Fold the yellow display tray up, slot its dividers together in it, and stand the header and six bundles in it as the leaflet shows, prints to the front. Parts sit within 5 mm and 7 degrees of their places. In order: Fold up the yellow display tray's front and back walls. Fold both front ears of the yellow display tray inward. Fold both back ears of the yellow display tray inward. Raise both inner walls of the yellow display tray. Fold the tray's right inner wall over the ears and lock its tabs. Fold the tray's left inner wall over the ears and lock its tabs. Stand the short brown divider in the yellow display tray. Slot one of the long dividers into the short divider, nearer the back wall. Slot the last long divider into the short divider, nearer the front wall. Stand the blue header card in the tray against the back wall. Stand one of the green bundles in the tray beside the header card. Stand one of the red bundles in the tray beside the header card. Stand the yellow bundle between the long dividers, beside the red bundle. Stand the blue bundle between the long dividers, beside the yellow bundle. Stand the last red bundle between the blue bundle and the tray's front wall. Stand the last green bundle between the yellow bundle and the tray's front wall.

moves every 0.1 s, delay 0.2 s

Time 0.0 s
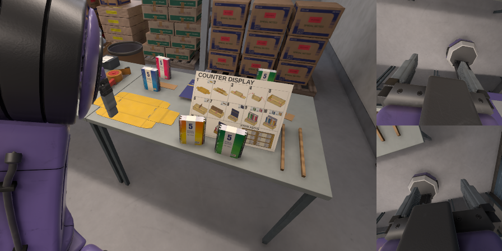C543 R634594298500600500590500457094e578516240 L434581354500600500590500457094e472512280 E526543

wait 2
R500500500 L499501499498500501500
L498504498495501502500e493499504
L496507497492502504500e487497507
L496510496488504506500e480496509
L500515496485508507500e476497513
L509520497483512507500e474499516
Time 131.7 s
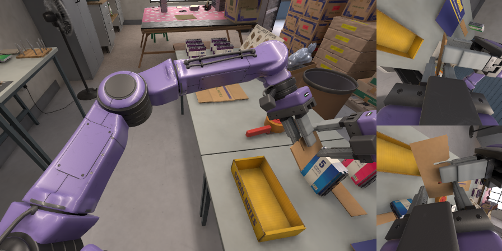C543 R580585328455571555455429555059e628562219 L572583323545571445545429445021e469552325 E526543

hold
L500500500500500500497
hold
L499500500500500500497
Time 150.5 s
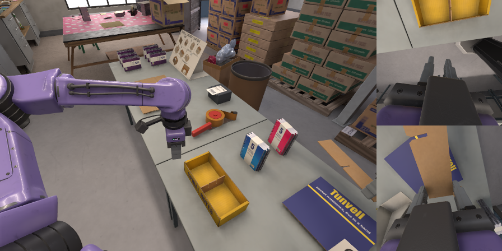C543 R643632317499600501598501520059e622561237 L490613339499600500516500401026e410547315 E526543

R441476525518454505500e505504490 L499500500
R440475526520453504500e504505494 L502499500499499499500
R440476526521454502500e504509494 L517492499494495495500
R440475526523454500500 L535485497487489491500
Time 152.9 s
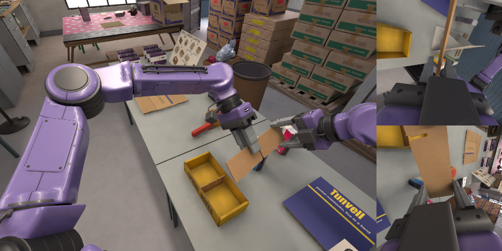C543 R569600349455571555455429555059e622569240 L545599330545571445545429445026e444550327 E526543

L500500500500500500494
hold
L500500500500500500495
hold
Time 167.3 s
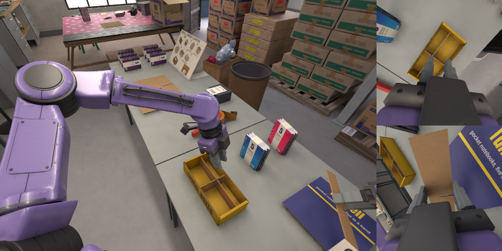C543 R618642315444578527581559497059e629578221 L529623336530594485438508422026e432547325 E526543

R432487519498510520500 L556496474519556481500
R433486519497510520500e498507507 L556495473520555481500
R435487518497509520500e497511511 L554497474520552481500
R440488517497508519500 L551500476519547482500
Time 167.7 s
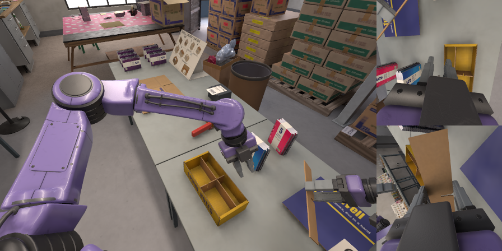C543 R595637321431565533564575486059e629578222 L547622327538591481408534479026e443555329 E526543

R453491513498506515500 L542507480515535486500
R472495508 L531517484509521491500e526520500
L522523488e521518499
R497499501 L518527491e517518499
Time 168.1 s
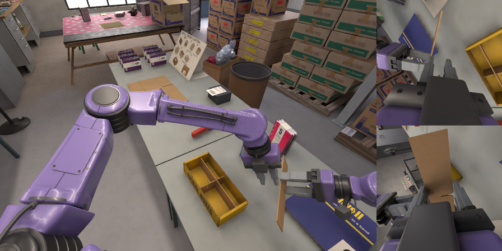C543 R576635326422551537547586479059e628583226 L563624320544587479419549533026e455563331 E526543

L513523493
hold
L503507498
hold
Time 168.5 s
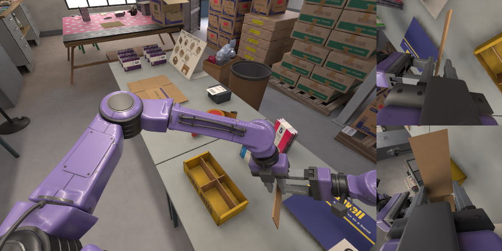C543 R575633327422550538545587478059e628582226 L569630317545587478422550538026e461567331 E526543

hold
hold
L500500500500500500494
hold
L499500500500500500494
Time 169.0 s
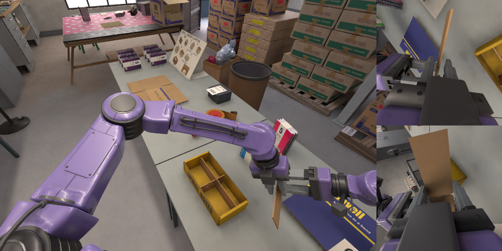C543 R575633327422550538545587478059e628583226 L569631317545587478422550538026e462568331 E526543

hold
L500500500500500500495
hold
L500499500500500500497
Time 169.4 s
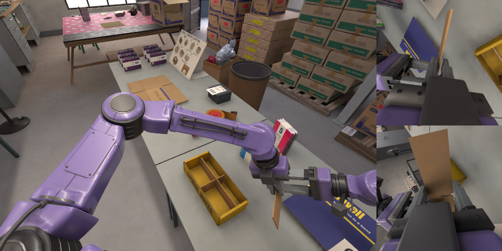C543 R575633327422550538545587478059e628583226 L569631317545587478422550538014e462568331 E526543

hold
L499500500500500500497
L500500500
hold
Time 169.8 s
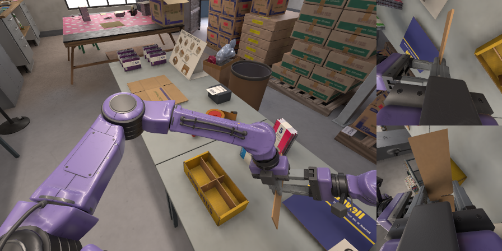C543 R575633327422550537545587478059e628583226 L569631317545587478422550538002e462568331 E526543

L500500500500499500504
hold
hold
hold
hold
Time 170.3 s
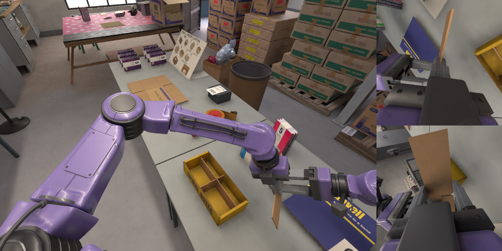C543 R575633327422550537545587478059e628583226 L569631317545587478422550538002e462568331 E526543

hold
R500500500500500500519
hold
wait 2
R506496497
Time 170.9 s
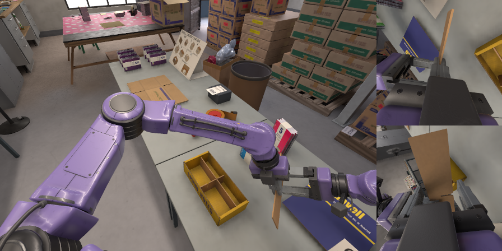C543 R575633327422550537545587479078e628583226 L569631317545587479422550537002e462568331 E526543

R516489492
R526483487 L492502503498495504500
R530480485 L477506509496486510500
R525483487 L461511515495476517500
R515489492500500500500 L449514520495468521500e482474498
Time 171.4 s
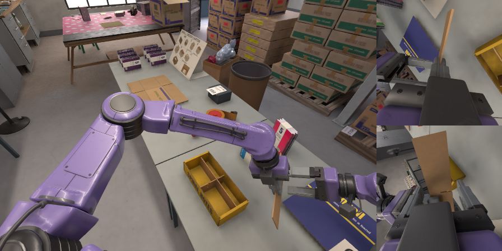C543 R579630325422550537545587479078e629581223 L569631317545587479421550536002e462567331 E526543

L442516523495463523500e482474497
L440517524497461524500
L439517525498460523500
L439517524501459522500
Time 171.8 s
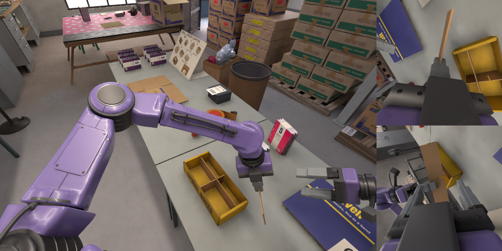C542 R585626322422550537545587478078e630580219 L554636323532594485406533506002e456560330 E526543

L441515523503460521500e491475492
L445514521504462519500
L456511517504470515500
L473507511503481509500
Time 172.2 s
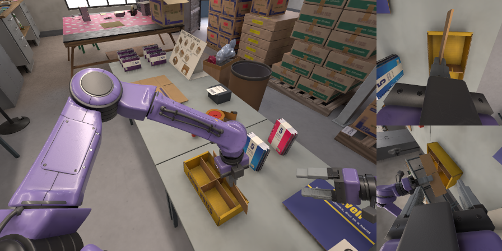C543 R585626322422550537545587479078e630580219 L535641330513599495408510461002e452551328 E526543

hold
hold
hold
hold
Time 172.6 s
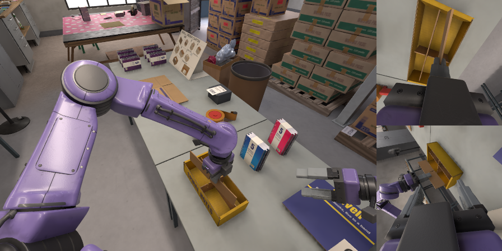C543 R586626322422550537545587478078e630580219 L523644335501600500421500438002e451547326 E526543

L500505500
L499510500
L499514500
L499514501500501500500
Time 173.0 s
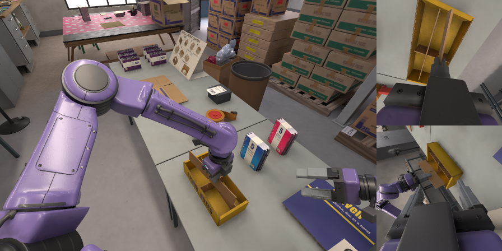C543 R585626322422550537545587479078e630580219 L523644335500600500422500438002e451547326 E526543

L498511500500509500500
L497508499500516500500
L497506498500516500500
L498506498
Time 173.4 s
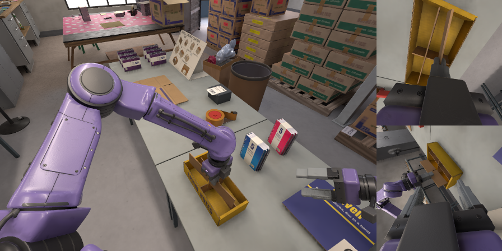C543 R585626322422550537545587478078e630580219 L523649335500600500421500439002e452549327 E526543

L499508499
L499509500
L500511500
L500514500e502510503
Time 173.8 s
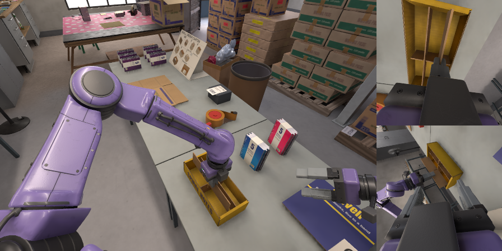C543 R586626322422550537545587479078e630580219 L522651334500600500413500452002e452551328 E526543

L500516500
L500517500
R500500500 L500517500
L500517500
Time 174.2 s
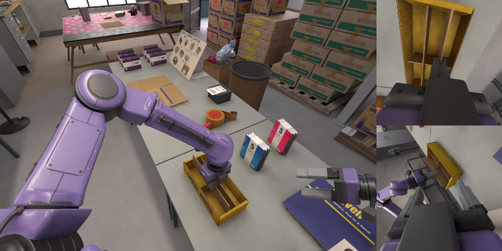C543 R586626322422550537545587478078e630580219 L522655334500600500412500452002e453554329 E526543

L500517499
L499516500
L499514500
L499511500
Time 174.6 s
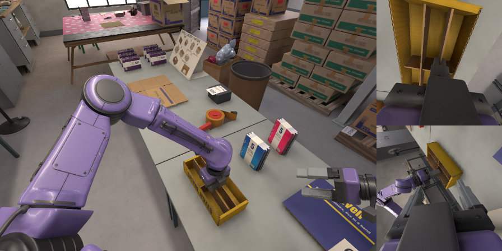C543 R586626322422550537545587479078e630580219 L522661334500600500412500452002e455557330 E526543

L499507500
hold
hold
R512495488 L500501500500500500516
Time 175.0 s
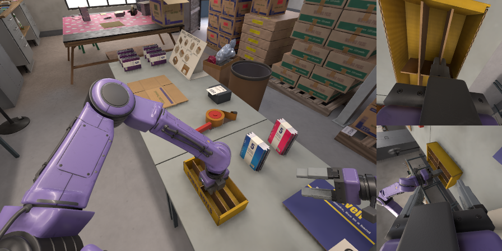C543 R586626322422550537545587478078e630580219 L522665334500600500412500452002e456559330 E526543

R524490476
R537484464
R542482457 L500498499
R545480453 L500486499
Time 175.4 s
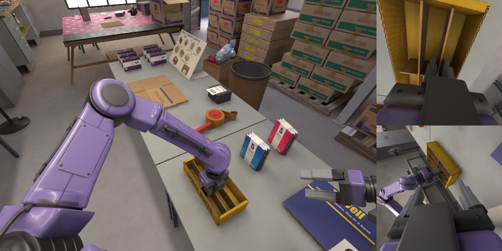C543 R589625319422550538545587478078e630579216 L522665334500600500412500452018e456559330 E526543

R546480453 L500474500501500500500e492486497
R543481456 L502468502504498498500e488482496
R538483461 L504470505508496495500e489479494
R526489473 L507479508514493490500
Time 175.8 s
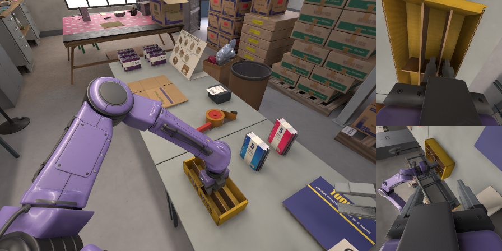C543 R603619304422550538545587479078e630577202 L522662334500600500412500452018e455557330 E526543

L509486511520491486500
L510491513523489483500e504476489
L511493513524489481500e506482491
R500499500 L511493512523489480500e504492496
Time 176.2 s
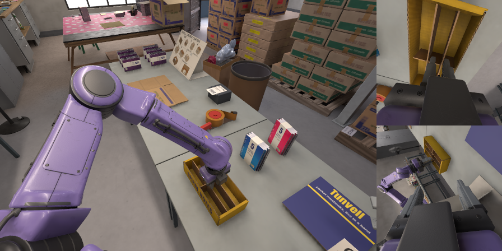C542 R613614294422550538545587479078e630577195 L524654337508599514417515447018e452549327 E526543

L511493511523490479500e502503502
L511492512523490478500e499514507
L512491512523491476500e498524511
L513490512522491475500e498530512
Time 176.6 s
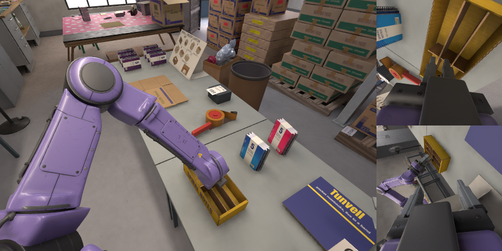C543 R613614294422550537545587479078e630577195 L527652341525587542430546445018e454545325 E526543

L512489512522492475500e501535512
L511489511522492474500e502539512
L510489511522493474500e504542511
L510489509521495474500e504545509
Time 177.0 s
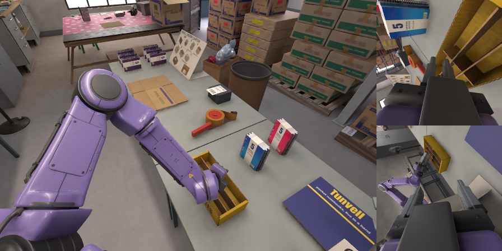C543 R614614294422550537545587478078e630577195 L531649345539565565451575454018e453554329 E526543

L508489508519496476500
L505492505513498483500
hold
hold
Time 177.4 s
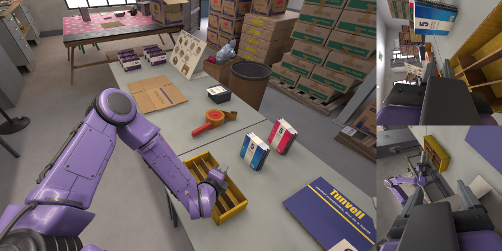C543 R613614294422550537545587479078e630577195 L534646348548539579475592470018e454567332 E526543

L500500501
L500500501501499500500
hold
hold
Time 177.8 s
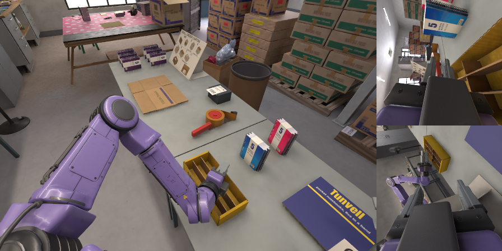C542 R613614294422550537545587479078e630577195 L535644349551526582486596478018e454571332 E526543

L499500500500500500500
B500500497
B500500487
L500500500 B500500471
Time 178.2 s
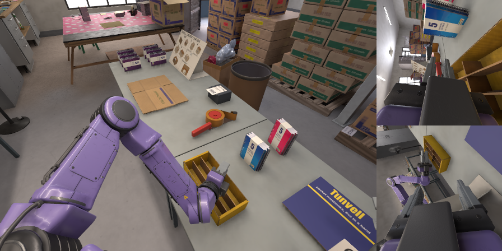C543 R613614294422550537545587479078e630577195 L535644349550526583486597478018e455571332 E526543

R501500498 L502500499 B500500456
B500500443
B500500434
R501500499 L501500499 B500500427
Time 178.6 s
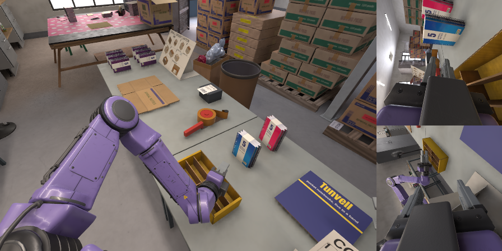C543 R614614294422550537545587478078e630577194 L535644349550526582486597478018e455571332 E526543

R500500499 B500500425
R500500499500501500500 B500500425
B500500428
B500500434
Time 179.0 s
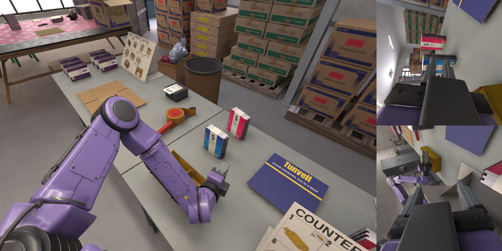C543 R614614294422550537545587479078e630577194 L535644349550526582486597478018e455571332 E526543

B500500444
B500500457
R498499502 L498500501 B500500471
R498500502500499500500 B500500486
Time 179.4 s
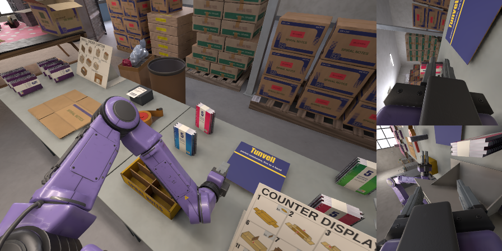C542 R614614294422550538545587478078e629577194 L535644349550526582486597478018e455572333 E526543

R498500503 L497500501
L498500501
hold
hold
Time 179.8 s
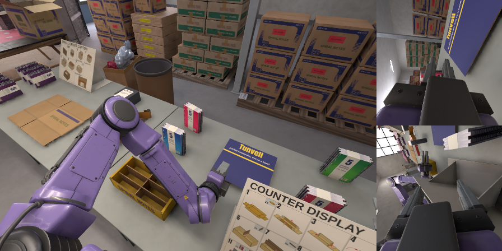C542 R613614294422550538545587479078e629577194 L535644349550526582486597478018e455571333 E526543

hold
L500500500500500500540
L500500500500500500540
L500500500500500500521
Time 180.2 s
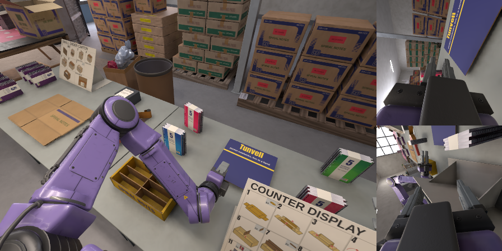C542 R613614294422550537545587479078e630577195 L535644349550526582486597478018e455571332 E526543

hold
hold
hold
hold
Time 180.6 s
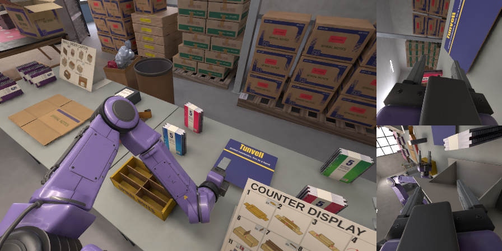C543 R613614294422550537545587479078e630577195 L535644349550526582486597478060e455571332 E526543

L504511499
L509522498
L513531496e529517496
L514533496e537512493
L511530497e537508491
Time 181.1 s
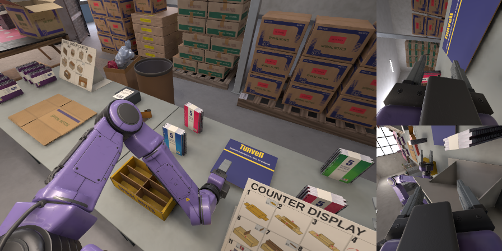C542 R614614294422550537545587479078e630577195 L537649349550526583486597478060e457574332 E526543

L507528498e528509492
L503525499e524510492
L502523500e522508492
L503520503e518506493
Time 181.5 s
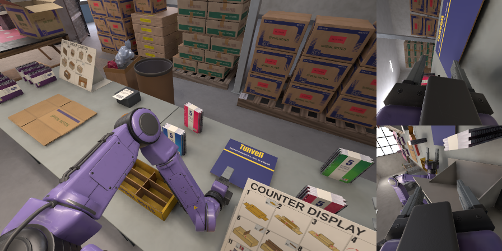C542 R613614294422550537545587479078e629577195 L540658348550526582486597478060e468578330 E526543

L505514506
L506508509
L506504510
L506502511
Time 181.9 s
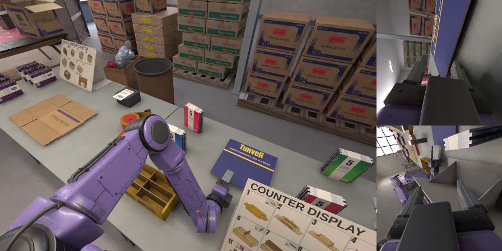C543 R613615294422550537545587479078e630577195 L541665349550526582486597478060e474581328 E526543

L506500510
L504500507
hold
hold
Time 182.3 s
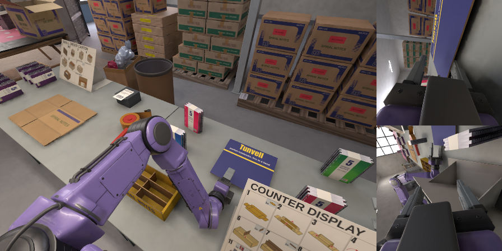C543 R613615294422550537545587479078e630577195 L544666352550526582486597478060e476581327 E526543

L500500500500500499500
hold
hold
hold
L500500500500500500492
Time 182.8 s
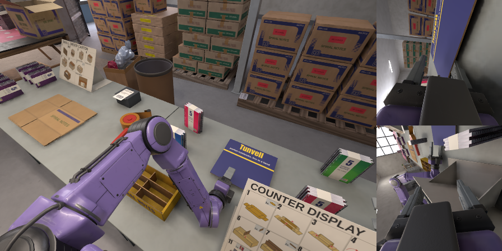C543 R613615294422550537545587479078e630577195 L544666353550526582487597478060e476581327 E526543

hold
L500500500500500500492
hold
L500500500500500500492
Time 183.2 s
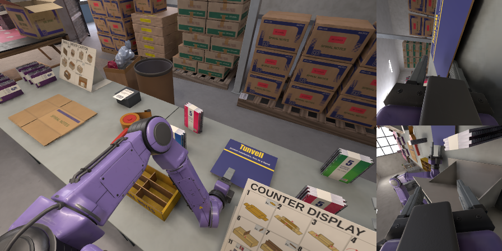C543 R613615294422550537545587479078e630577195 L544666353550526582487597478043e476581327 E526543

hold
L500500500500500500492
hold
L500499500500500500492
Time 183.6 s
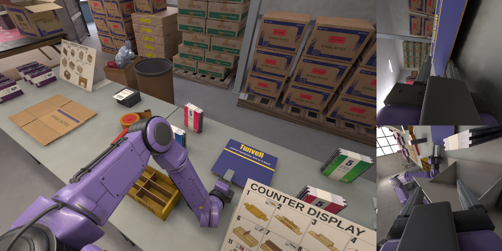C543 R613615294422550537545587479078e630577195 L544666353550526582487597478027e476581327 E526543

hold
L499499500500500500492
L499500500
L499500500500500500495
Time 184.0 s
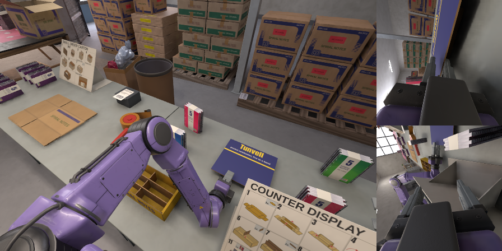C543 R613615294422550537545587479078e630577195 L544666353550526582487597478011e476581327 E526543

L500500500
L500500500500500500497
hold
hold
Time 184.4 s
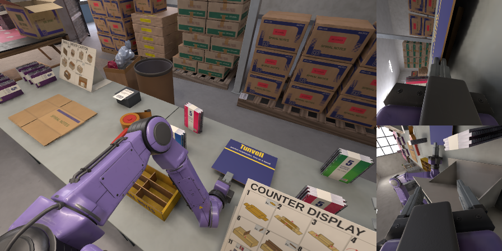C543 R613615294422550537545587479078e630577195 L544666353551525583487597478004e476581327 E526543

hold
R500500500500500500468 L500492500
L500482500
L500473500
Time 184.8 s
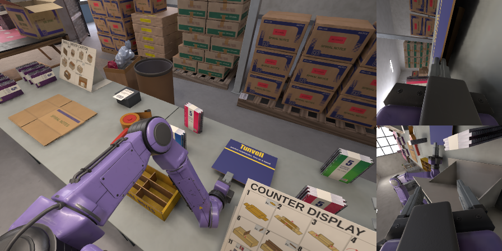C543 R613615294422550537545587479078e630577195 L544666353551524583488597479003e476581327 E526543

L499470500
L496463503498500502500
L493455506496500503500
L489445509493500504500
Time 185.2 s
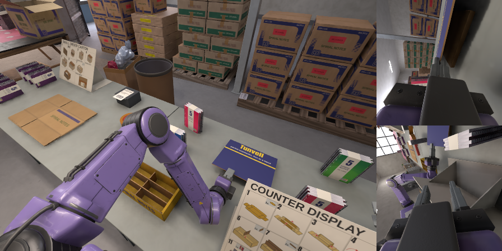C543 R613615294422550537545587479046e630577195 L544658353550526582487597478002e474575328 E526543

L486438511491499505500
L484434512490499506500e458429485
L483432512490500506500
L486432511489500507500
